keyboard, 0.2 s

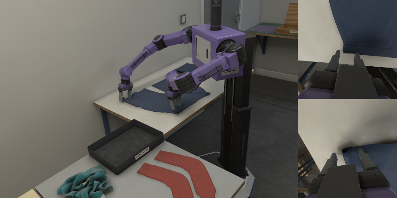R -267 877 1728, -16 98 -8, 71 17 69, 70. L 95 838 1478, 5 100 5, 72 -7 69, 46. Base. Camera 900, -5 46 89, 100 10 0

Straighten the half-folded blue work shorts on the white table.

R> d4 f1 w4
